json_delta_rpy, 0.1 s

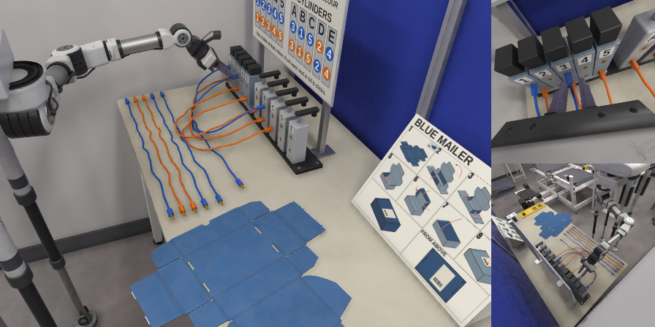R 855 380 136, 71 -3 -70, -5 -100 -1, 22. Base. Camera 447 -969 847, 26 73 -63, 94 -33 0

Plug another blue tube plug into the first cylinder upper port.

{"arm": {"position": {"x": -8.1, "y": -19.4, "z": 0.2}, "rotation": {"roll": 0.1, "pitch": -0.1, "yaw": -3.9}}}
